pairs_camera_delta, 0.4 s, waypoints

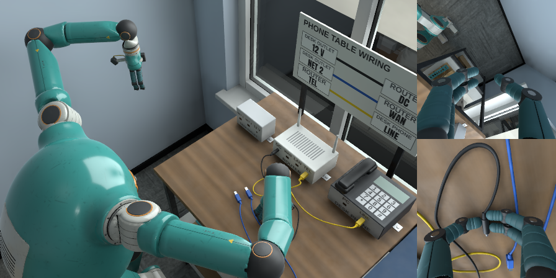R 207 252 1321, 7 64 76, -96 26 -13, 8, tips 0 -16 129, 12 8 130, -12 12 130. L -262 -216 1588, 7 66 75, -7 -75 66, 28, tips 0 23 146, 12 -22 147, -12 -22 146. Base. Camera 1175, -7 -65 -76

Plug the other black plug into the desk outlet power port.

R: position x=+0 y=-3 z=-2 rotation rx=+0.0 ry=+0.2 rz=+0.4 grip=-8 thumb thumb_x=+0 thumb_y=+16 thumb_z=-9 index index_x=+0 index_y=-9 index_z=-6 middle middle_x=+0 middle_y=-12 middle_z=-6 | L: position x=+0 y=+0 z=+0 thumb thumb_x=+0 thumb_y=+1 thumb_z=+0 index index_x=+0 index_y=-1 index_z=+0 middle middle_x=+0 middle_y=+0 middle_z=+0 | base forward=+0 left=+0 turn_left=+0.0
